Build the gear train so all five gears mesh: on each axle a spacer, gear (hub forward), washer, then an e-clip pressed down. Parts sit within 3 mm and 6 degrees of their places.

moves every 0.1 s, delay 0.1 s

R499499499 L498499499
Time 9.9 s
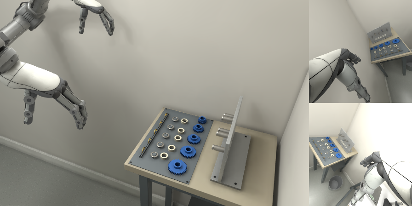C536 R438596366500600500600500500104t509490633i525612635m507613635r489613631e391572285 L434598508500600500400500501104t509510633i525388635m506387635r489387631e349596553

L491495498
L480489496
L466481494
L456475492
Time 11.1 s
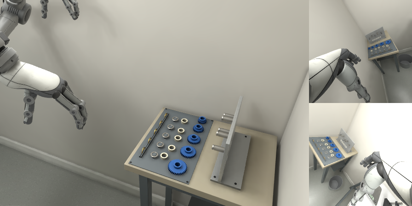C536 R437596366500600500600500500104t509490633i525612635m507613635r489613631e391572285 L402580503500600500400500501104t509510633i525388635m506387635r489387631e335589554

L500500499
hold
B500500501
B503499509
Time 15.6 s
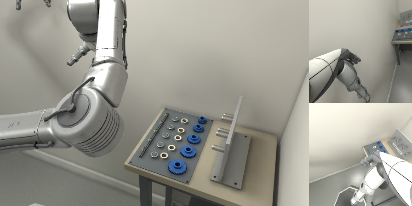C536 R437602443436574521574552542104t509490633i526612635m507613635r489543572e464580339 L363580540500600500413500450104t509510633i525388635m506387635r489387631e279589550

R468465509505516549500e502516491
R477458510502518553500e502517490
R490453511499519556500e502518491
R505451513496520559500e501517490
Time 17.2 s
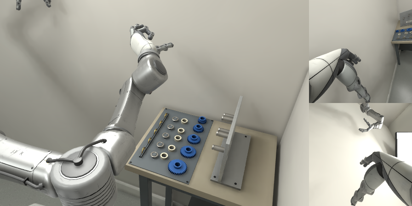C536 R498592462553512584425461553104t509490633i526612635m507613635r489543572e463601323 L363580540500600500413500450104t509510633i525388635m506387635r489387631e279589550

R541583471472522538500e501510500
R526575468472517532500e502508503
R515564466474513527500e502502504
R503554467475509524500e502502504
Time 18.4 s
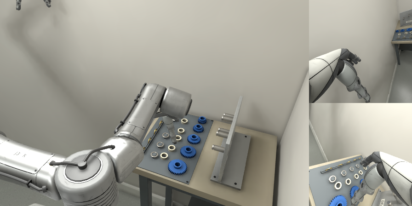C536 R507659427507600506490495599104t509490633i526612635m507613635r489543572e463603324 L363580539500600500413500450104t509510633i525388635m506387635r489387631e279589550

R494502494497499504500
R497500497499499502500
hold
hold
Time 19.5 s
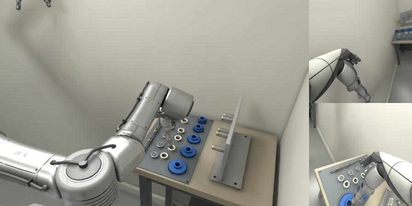C536 R504660424500600500488500599104t509490633i526612635m507613635r489543572e464603325 L363580539500600500413500450104t509510633i525388635m506387635r489387631e279589550

R499501499t501504501i500497501m500498500
R499502499t501508501i500494501m500494500
R499504499t502510500i500491500m500491500
R499506499t502510500i500490499m500490500
R499509499t502510500i500491499m500490500
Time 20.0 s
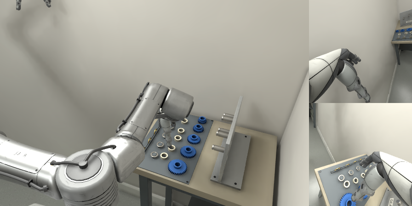C536 R504661424500600500488500599092t510498634i526605636m506607635r489543572e464604325 L363580539500600500413500450104t509510633i525388635m506387635r489387631e279589550

R500511499t502510500i500491500m500490500
R500512499t502510500i500491500m500489500
R499513499t502510500i500490500m500489500
R499514499t502510500i500489500m500489500
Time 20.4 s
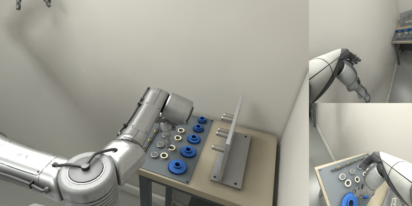C536 R504666424500600500488500599066t512511634i526592635m506593635r489543572e464606325 L363580539500600500413500450104t509510633i525388635m506387635r489387631e279589550

R499515499t502509500i500489500m500490500
R499516499t500502500i500498500m500498500
R499516500t501513498i499493499m500493498r500501498
R499515500t500499500i500497500m500497500r501500500
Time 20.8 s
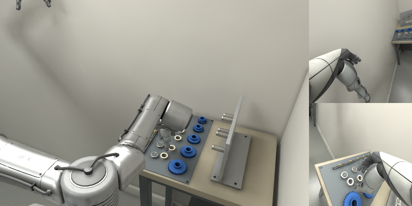C536 R504672423500600500488500599044t514521634i526580635m506581635r489543572e464609325 L363580539500600500413500450104t509510633i525388635m506387635r489387631e279589550

R499515499t500498500i500500501m501500500
R499514499t500509498i500495499m500495499r500500499
R500513499t500500501i500499500m500499501r499500500
R499512499t500503500i500497500m500498500
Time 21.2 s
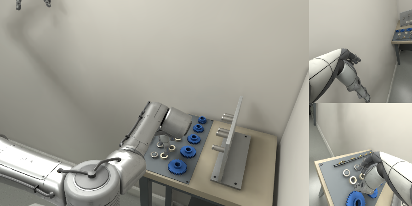C536 R504679424500600500488500599036t515525633i525577635m507578635r490543571e464612325 L363580539500600500413500450104t509510633i525388635m506387635r489387631e279589550

R499510499t499495501i500503501m500502501r500500501
R499505499i500502500
hold
hold
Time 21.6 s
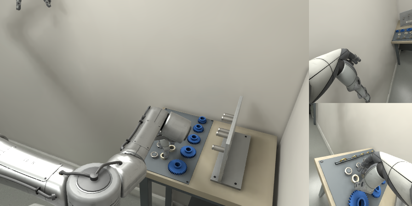C536 R504683424500600500488500599036t514525634i525577636m507577635r489543571e464614326 L363580539500600500413500450104t509510633i525388635m506387635r489387631e279589550

hold
R499508500499501500500t501503500i500497500m500496500
R499516500t501507500i500493500m500493500
R499517500t501505500i500490500m500495500
R499510499t501504500i500495500m500495500
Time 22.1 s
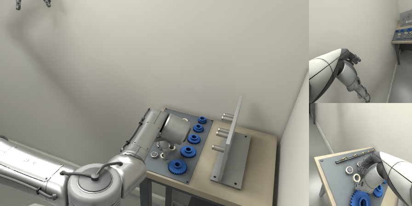C536 R504686424500600499489501599031t515527634i525574635m507574636r489543571e465616326 L363580539500600500413500450104t509510633i525388635m506387635r489387631e279589550

R499504499t500500501m500496500
Rt500506499i500498499m500497499r500500499
Rt501514496i499494498m500495497r500500497
Rt501517495i499494498m500495497
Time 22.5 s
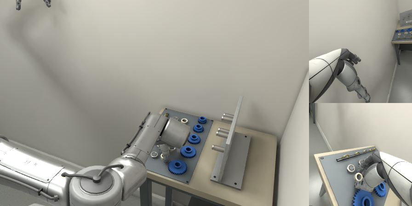C536 R504689424500600499489501599024t515529635i526569635m507569636r489543571e465618327 L363580539500600500413500450104t509510633i525388635m506387635r489387631e279589550

Rt501516495i499492498m500493497r500500497
R499499500t501515496m500492498r500500497
Rt501515496r500500497
Rt501515496r500501497
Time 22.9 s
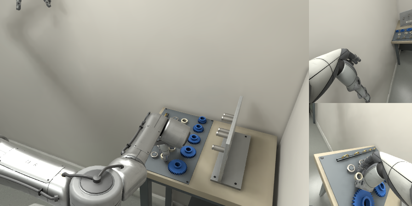C536 R504689424500600499489501599022t515532634i526569635m507570635r489544567e465618327 L363580539500600500413500450104t509510633i525388635m506387635r489387631e279589550

R499497499t501515496r500501497
R499492499t501515496r500501497
R500488499499500497500t501515496r500501497
R501485499496500491500t501515496e501484500
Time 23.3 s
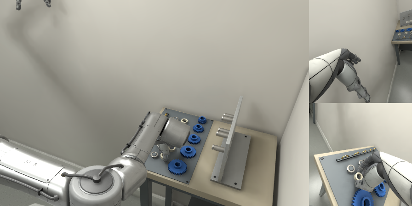C536 R504688424500600499489501599022t515531634i526569635m507569635r489545563e465617326 L363580539500600500413500450104t509510633i525388635m506387635r489387631e279589550

R504485498493500483500t501515496r500501498e499482499
R506483498490500476500t501515496r500501499
R509483497488500473500t501517495i498491498m499492497
R513482496488500472500t502519494i498490497m499491496
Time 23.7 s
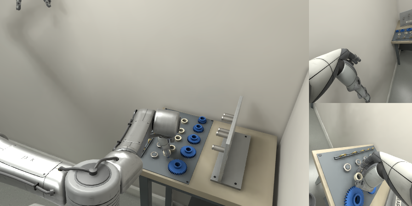C536 R506682423521597490491512599022t515531634i526569635m507569635r489546560e464611325 L363580539500600500413500450104t509510633i525388635m506387635r489387631e279589550

R517483495488499471500t502521494i498489497m500490496
R519483494488499470500t502520493
R521484493487500470500t502520494
R523484492487500471500t502520494
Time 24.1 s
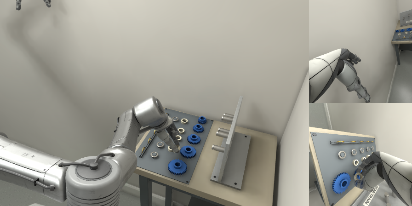C536 R514674421556579475499531595021t515532634i526569635m507569635r489546560e465610326 L363580540500600500413500450104t509510633i525388635m506387635r489387631e279589550

R523487492487500471500t502520494
R523488491487500471500t501519494i498490497m499491497
R522491491487500470500t501519494
R522493491487500470500t501518495
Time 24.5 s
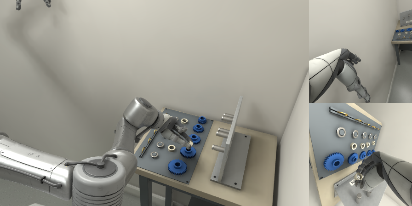C536 R525667417582545464515545588022t515532634i526569635m507569635r489546560e466614330 L363580540500600500413500450104t509510633i525388635m506387635r489387631e279589550

R520496492488500473500t501518495m500492497
R517499492490500479500t501518495
R512500494493500485500t501518495i499491497
Rt501515496i499492498m500493498
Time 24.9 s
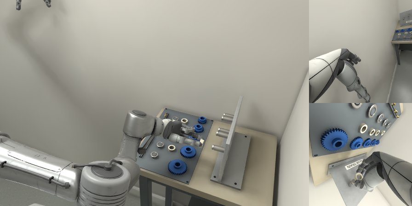C536 R534664414591507459532550581022t515531634i525569635m506569635r489546560e467621333 L363580540500600500413500450104t509510633i525388635m506387635r489387631e279589550

Rt501513496i499493498m500494498
R499499499t500512497i499494498m500495498
Rt500512497
R504500496500499500500t500512497e500496499
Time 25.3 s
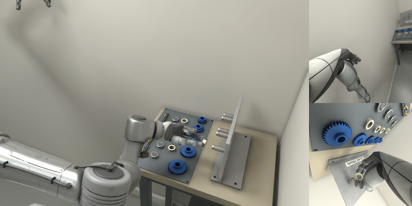C536 R535663413591500459535550579022t515531634i526569635m506569636r489546560e467622334 L363580539500600500413500450104t509510633i525388635m506387635r489387631e279589550

R512500493t501513496
R515500491t501514496i499493498
R512500492t501514496m500494497
R510500494t501514496m500493497
